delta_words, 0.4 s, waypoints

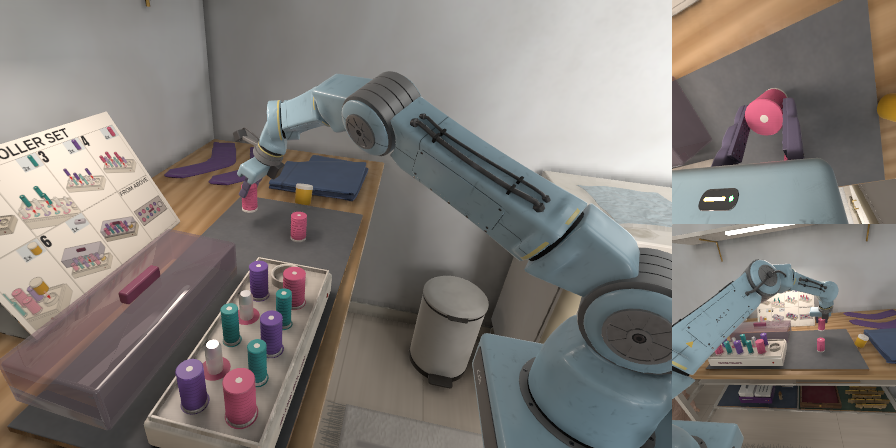R -173 407 873, -40 90 15, 36 1 93, 36. Base. Camera 523, 4 50 87, 100 -7 0

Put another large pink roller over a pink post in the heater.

R right 3 up 41 near 73 ccw 9 close 9
